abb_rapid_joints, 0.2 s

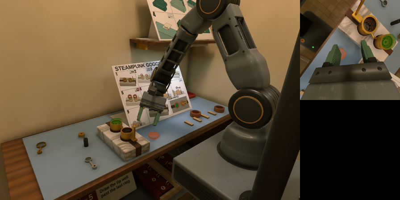R joints -4 24 124 44 55 10, 385 130 947, -24 55 -80, 66 70 28, 56. Torso joints 528. Base. Camera -129 553 1291, 71 -60 -36, -64 -77 3
MoveAbsJ [-4.1,24.2,123.6,43.5,55.5,9.9], vmax, fine, tool0;
g_MoveTo 55.8;
Set_torso [527.9];
Set_base [0.0,0.0,0.0];

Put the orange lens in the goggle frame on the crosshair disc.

MoveAbsJ [-2.3,30.1,118.2,33.8,62.4,21.2], vmax, fine, tool0;
